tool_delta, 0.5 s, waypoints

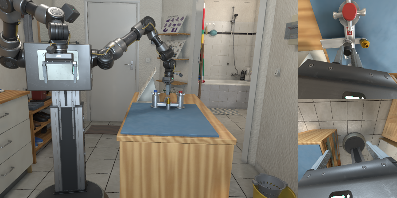R -384 148 1031, 0 100 0, -98 0 -19, 110. L 149 312 1686, 0 100 0, -32 0 -95, 23. Base. Camera 1292, 1 21 98, 100 -3 0

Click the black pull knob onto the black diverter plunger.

R500500500 L499499501500500500511 B500500500
